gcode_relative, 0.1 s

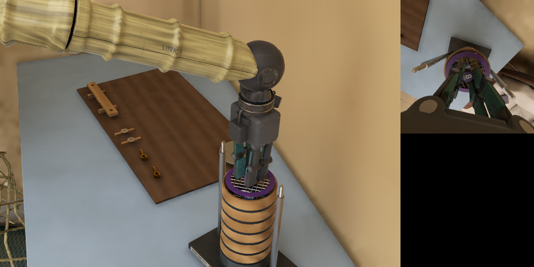R 840 -465 266, -1 1 -100, 56 -83 -1, 20. Base. Camera 693 -1276 942, 5 81 -58, 100 -6 0

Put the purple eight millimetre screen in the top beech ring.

G91 G1 X0.5 Y-0.9 Z-10.4 A0.0 B0.0 C0.0 S0.0
